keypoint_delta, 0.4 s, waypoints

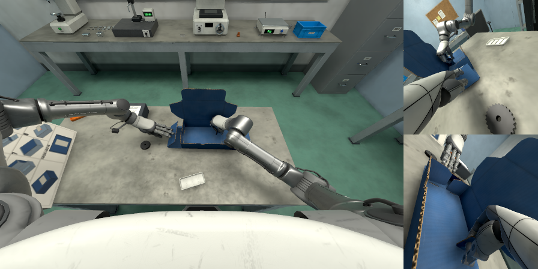R 86 644 468, 2 96 26, -75 -16 64, 0, tips 17 33 120, 21 47 119, 7 49 65, -11 47 60. L -275 646 416, 4 100 0, -100 4 3, 40, tips 30 -105 101, 29 -155 104, 5 -167 109, -19 -157 105. Base. Head 0 56. Camera 677, 0 83 56, 100 0 0

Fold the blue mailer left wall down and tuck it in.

R502518499496500498496500498t502527489i505479482m500499502r500500500 L444525510507500500497500500t500500500i501500500m500499499 B500500500
